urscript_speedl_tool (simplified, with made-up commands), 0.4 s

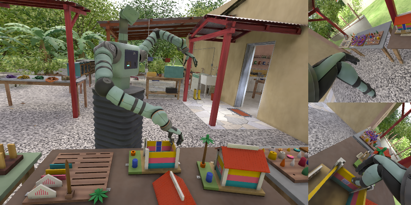R 140 444 776, 5 99 9, 100 -6 6, 17, tips 13 25 104, 18 54 105, 4 55 105. L 306 49 1384, 0 100 0, -93 0 38, 81, tips 13 10 103, 18 -89 104, 3 -90 105. Base. Camera 1280, 2 27 96, 100 -6 0

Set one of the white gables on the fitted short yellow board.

right: speedl(in_tool([-0.045, -0.157, -0.081, -0.02, -0.05, 0.58]), a=5)
right: rq_move(198)
right: set_thumb([0.000, 0.000, 0.000])
right: set_index([0.000, 0.000, 0.000])
right: set_middle([0.000, 0.000, 0.000])
left: speedl(in_tool([0.000, 0.001, 0.000, 0.00, 0.00, 0.00]), a=5)
left: rq_move(0)
left: set_thumb([0.000, 0.000, 0.000])
left: set_index([0.000, 0.000, 0.000])
left: set_middle([0.000, 0.000, 0.000])
set_base([0.000, 0.000, 0.000])
